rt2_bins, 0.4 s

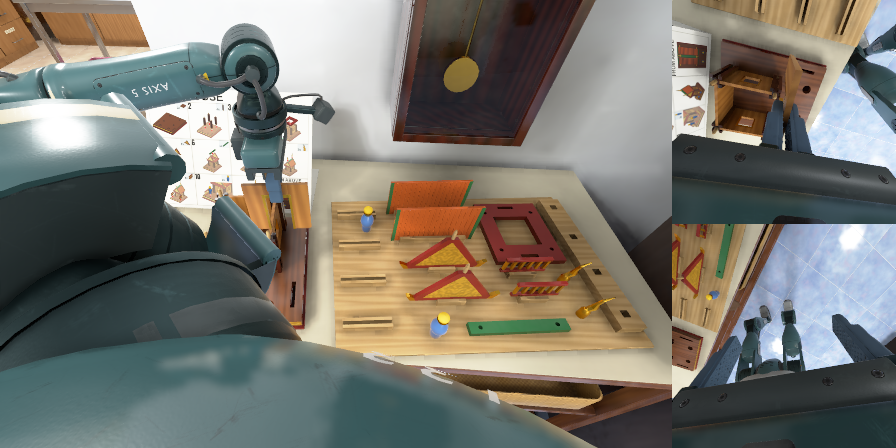R 382 -166 454, 0 0 -100, 0 -100 0, 110. L 262 414 271, 1 -1 -100, -64 -77 0, 5. Base. Head 49 49. Camera 81 59 630, 44 50 -75, 75 -66 0

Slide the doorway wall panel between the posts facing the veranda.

0 128 128 128 128 128 128 0 89 169 128 128 128 128 254 128 128 128 128 128
